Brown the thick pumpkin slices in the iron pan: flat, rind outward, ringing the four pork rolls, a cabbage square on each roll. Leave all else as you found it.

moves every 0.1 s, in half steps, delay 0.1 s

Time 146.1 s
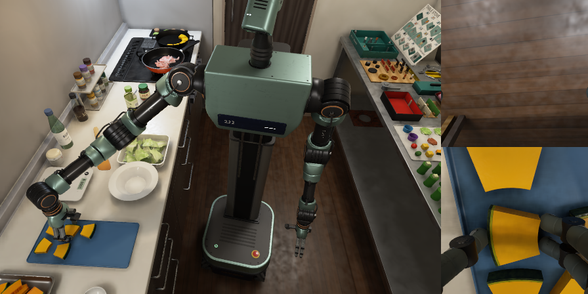C546 R355747376500600500495500400044t500469645i512530647m488530647e406677436 L600839408507599488524510597126t500575645i512426647m488426647e595707444

Rt500506499m500495499
R502496502i500495499
R502488502
R502478502
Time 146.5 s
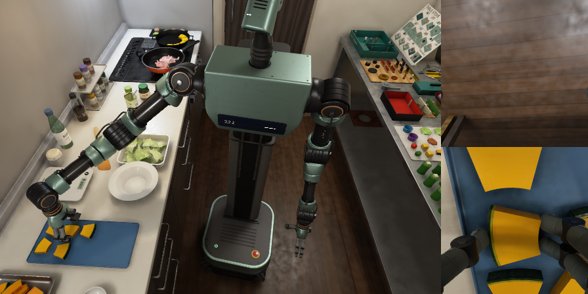C546 R355747376500600500495500400043t500470645i512530646m488530646e406677437 L600839408507599488524510597126t500575645i512426647m488426647e595707444

R502466502
R502456500500512500500
R500448498500538500500
R497446496500564500500
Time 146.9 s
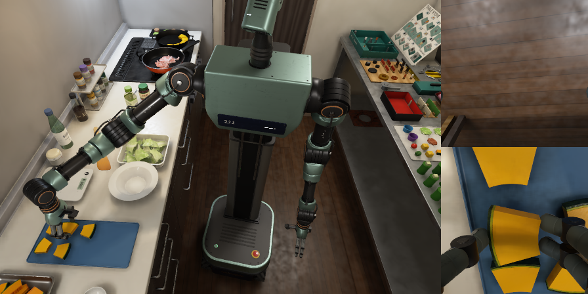C546 R355741376500600500491500400043t500470645i512529646m488530646e404676439 L600839408507599488524510597126t500575645i512426647m488426647e595707444

R497450496500578498500
R498456498500584498500
R500458500500586500500
R502458500500586500500
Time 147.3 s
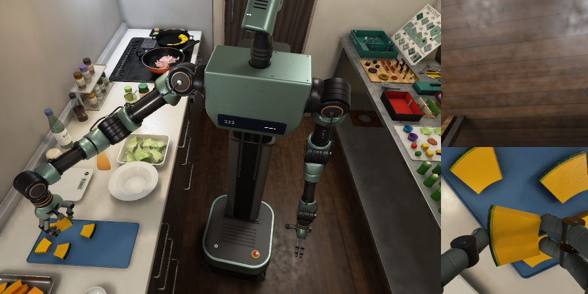C546 R354730375501600500441500420043t500470645i512529646m488530646e401672439 L600839408507599488524509597126t500575645i512426647m488426647e595707444

R500456502500588500500
R500456502500588500500
R502458502500584498500
R500458502500586498500
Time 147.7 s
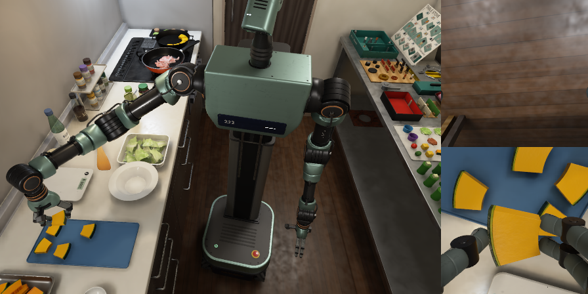C546 R353722375501600500404500472043t500470645i512529646m488530646e399669440 L600839408507599488524510597126t500575645i512426647m488426647e595707444

R501458504502586500500
R503458506502586500500
R503458506500586500500
R501460506502584500500
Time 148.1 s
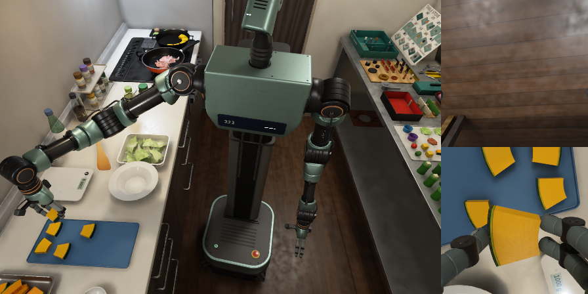C546 R353713376501600500407501537043t500470645i512529646m488530646e397666441 L600839408507599488524510597126t500575645i512426647m488426647e595707444

R499460508502582500500
R497466509500576502500
R495478509500558502500
R497488507500536500500
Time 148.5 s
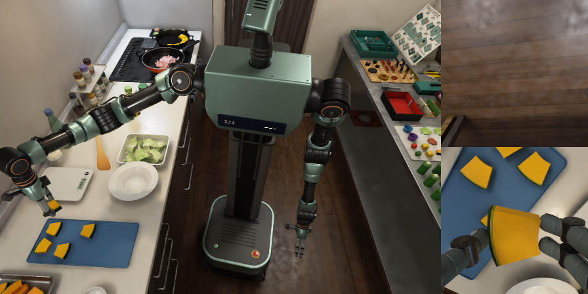C546 R352705377500600500446500584043t500470645i512529646m488530646e395663442 L600839408507599488524510597126t500575645i512426647m488426647e595707444

R499492504500516500500
hold
hold
R504498501500500500500
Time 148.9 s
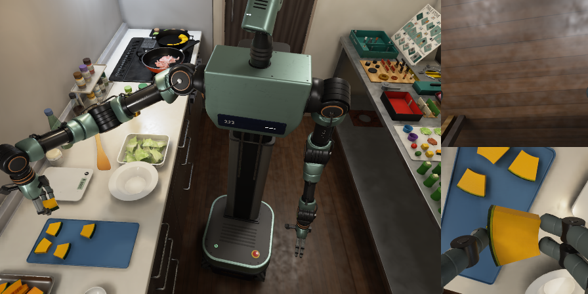C546 R352704378500600500461500592043t500470645i512529646m488530646e395662442 L600839408507599488524509597126t500575645i512426647m488426647e595707444

hold
hold
B499500499
B496498496
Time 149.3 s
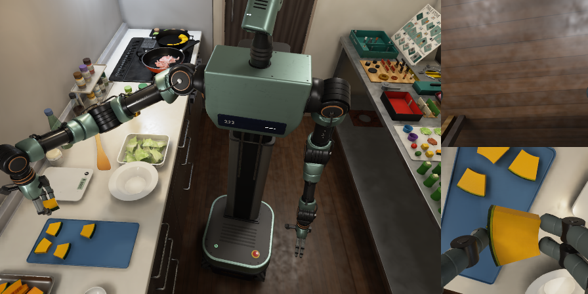C546 R352704377500600500461500592043t500470645i512529646m488530646e395662442 L600839408507599488524510597126t500575645i512426647m488426647e595707444

B490495492
B484492486
B477489480
B472486475
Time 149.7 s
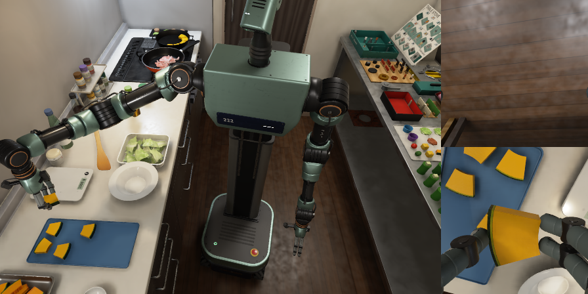C546 R349704385500600501463500593043t500470645i512529646m488530646e394662450 L597839411507599489526509596126t500575645i512426647m488426647e593707447

B466484470
B461482465
B456480461
B452478457
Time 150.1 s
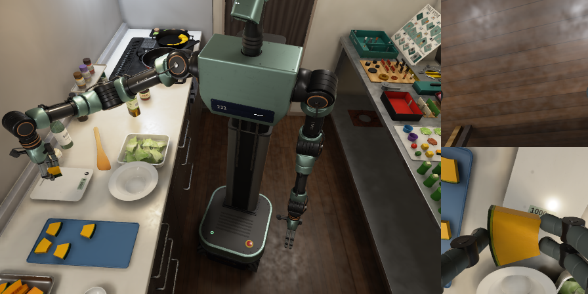C546 R339704418500600500471500596043t500470645i512529646m488530646e390662478 L589839421506599488534509593126t500575645i512426647m488426647e589707456

B448477454
B444475450
B441474448
B439473446
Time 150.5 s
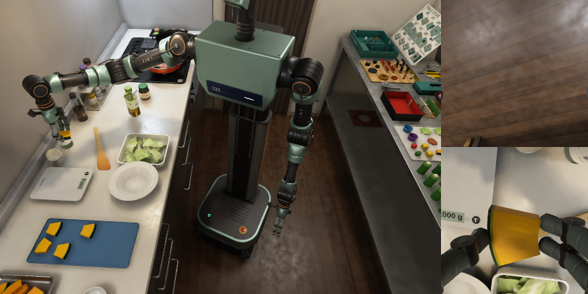C546 R331704470501600500485500599043t500470645i512529646m488530646e389662522 L578839437504599487547509588126t500575645i512426647m488426647e583707473

B437473444
B435472442
B434472442
B434471442
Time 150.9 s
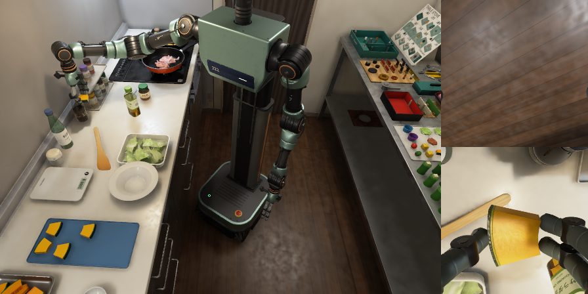C546 R330704534501600500502500600043t500470645i512529646m488530646e397662575 L568839459502599486562509578126t500575645i512426647m488426647e579707493

B435472442
B435472442
B438473445
B440473446
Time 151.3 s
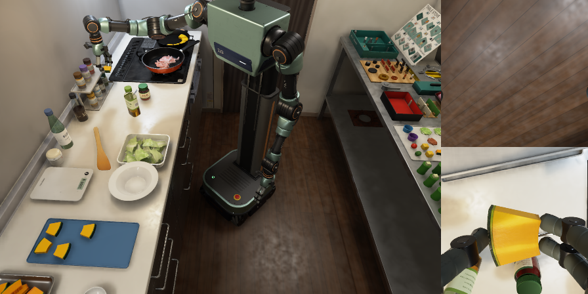C546 R341704599500600500520500598043t500470645i512529646m488530646e414662627 L563839483500599486574510566126t500575645i512426647m488426647e579707514

B444475450
B448477454
B451478456
B455479459
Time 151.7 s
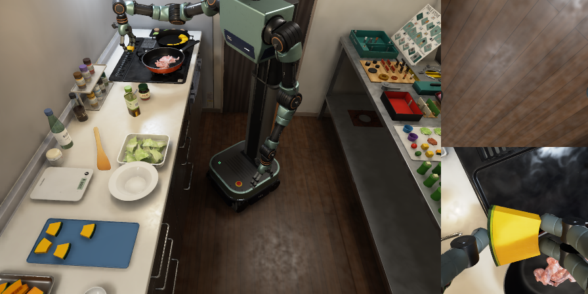C546 R361704654500600499535500594043t500470645i512529646m488530646e436662670 L561839505497599486584510554126t500575645i512426647m488426647e582707533

B459481464
B465484469
B470486473
B476488478
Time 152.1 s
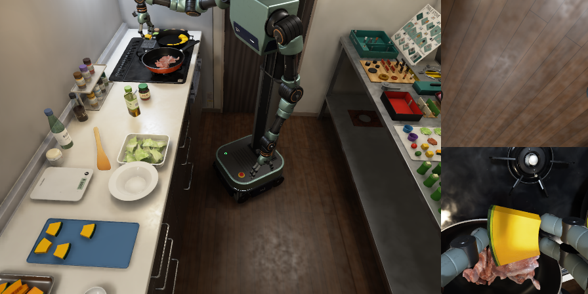C546 R380704691500600499545500589043t500470645i512529646m488530646e457662699 L562839520496599487589510544126t500575645i512426647m488426647e586707546

B483492485
B489495490
B495497495
hold
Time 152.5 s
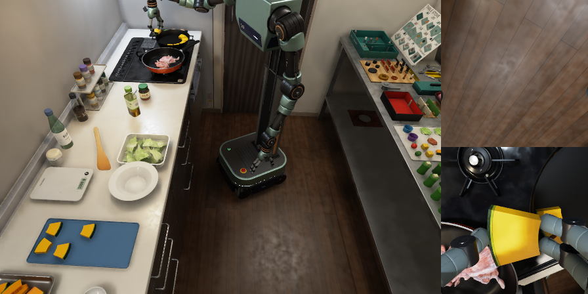C546 R390704708500600499550500587043t500470645i512529646m488530646e467662711 L563839527495599487592510539126t500575645i512426647m488426647e588707552

hold
hold
hold
hold
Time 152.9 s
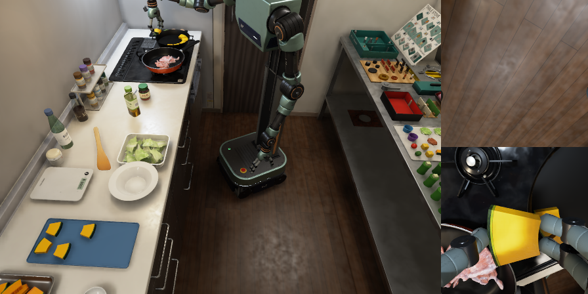C546 R390704708500600500550500586043t500470645i512529646m488530646e467662712 L562839527495599487592509539126t500575645i512426647m488426647e588707552

hold
hold
hold
R495514493500504500500
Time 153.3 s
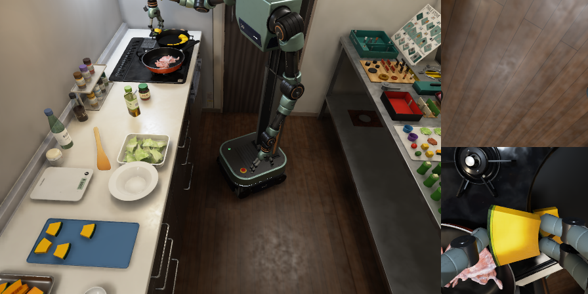C546 R390704708500600500550500586043t500470645i512529646m488530646e468662712 L563839528495599487592510539126t500575645i512426647m488426647e588707552

R486530488500508500500
R484536484500508502500
R485534484502508502500
R492518489
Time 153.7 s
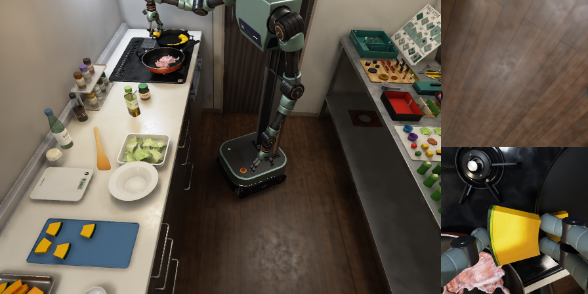C546 R387710706500600499554500584043t500470645i512529646m488530646e465665707 L563839528495599487592509539126t500575645i512426647m488426647e588707552

R499502494500502500500
R504496499
hold
hold
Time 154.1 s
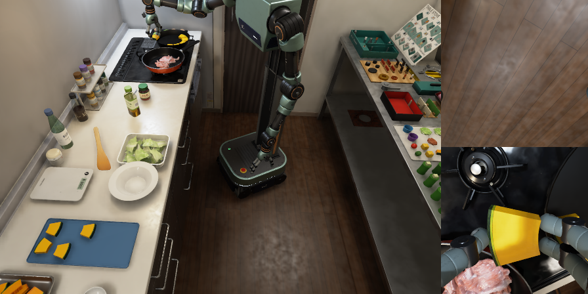C546 R386713705500600500556500583043t500470645i512529646m488530646e464667704 L563839528495599487592510539126t500575645i512426647m488426647e588707552

hold
hold
B499499496
B496496483
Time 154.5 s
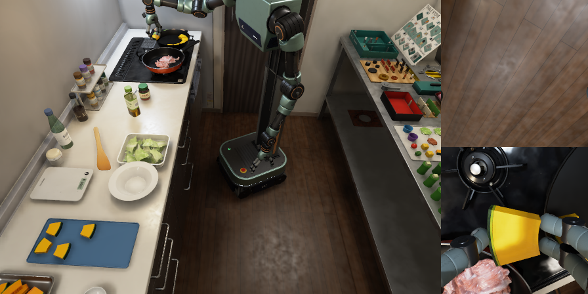C546 R386713705500600500556500583043t500470645i512529646m488530646e464667704 L563839528495599487592509539126t500575645i512426647m488426647e588707552

B492491466
B489489458
B490490463
B494494478
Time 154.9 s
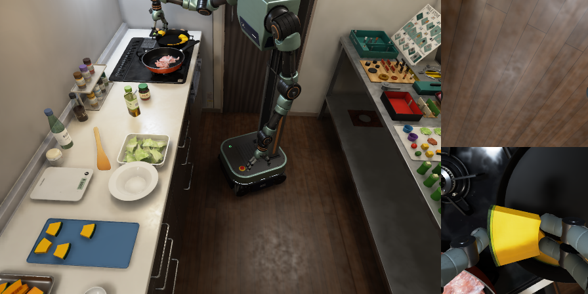C546 R396712723500600500563500578043t500470645i512529646m488529646e474666717 L557839532494599488595510531126t500575645i512426647m488426647e584707554

hold
hold
hold
hold
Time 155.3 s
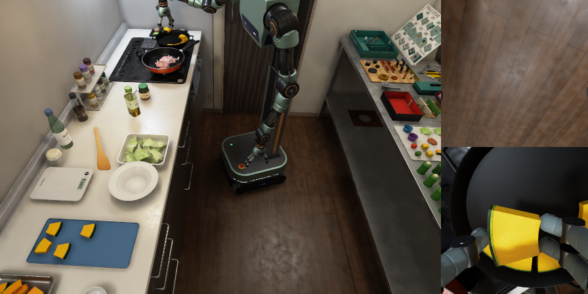C546 R401712732500600500566500575043t500470645i512529646m488529646e479667722 L554839534494599488596510527126t500575645i512426647m488426647e583707556

hold
hold
hold
hold
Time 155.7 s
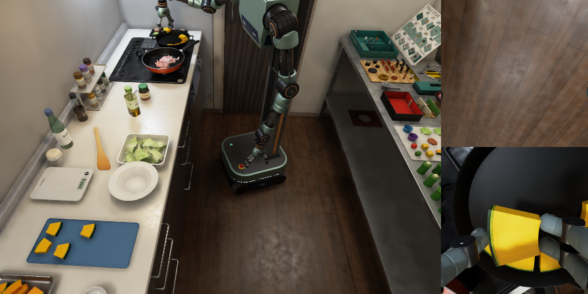C546 R401713732500600500566500575043t500470645i512529646m488529646e479666722 L554839534494599488596510527126t500575645i512426647m488426647e583707555

hold
hold
hold
hold
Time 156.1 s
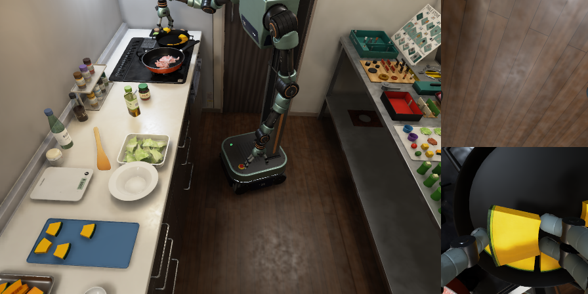C546 R401713732500600500566500575043t500470645i512529646m488529646e479667722 L554839534494599488596509527126t500575645i512426647m488426647e583707556

R494512489493502507500
R487526478484502515500
R484532474481502519500
R484526476483504519500
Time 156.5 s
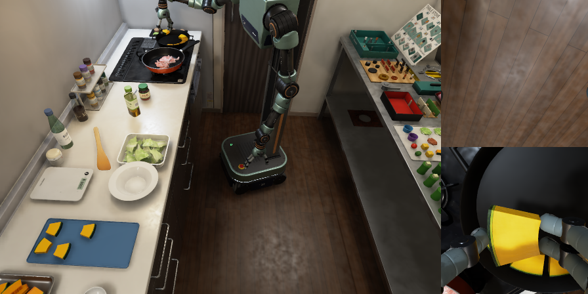C546 R399716729495600494566508574043t500470645i512529646m488529646e480667723 L554839534494599488596510527126t500575645i512426647m488426647e583707556

R491514483488502512500
hold
hold
hold
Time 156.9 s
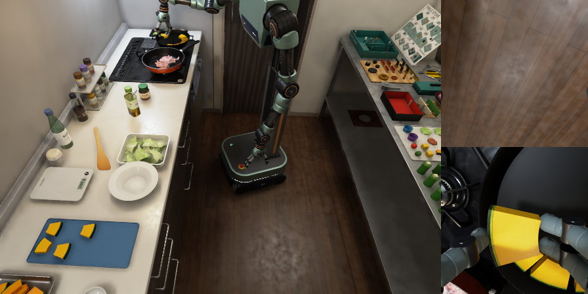C546 R396720726486598485566520572043t500470645i512529646m488529646e483668724 L554839534494599488596510527126t500575645i512426647m488426647e583707556

hold
hold
R504510499
R506526499502502500500
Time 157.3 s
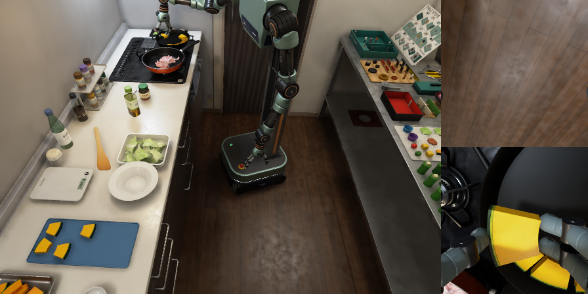C546 R396720726486598485566520572043t500470645i512529646m488529646e483668724 L554839534494599488596510527126t500575645i512426647m488426647e583707555

R508534499502504500500
R506534499
R506534497500502500500
R504530497
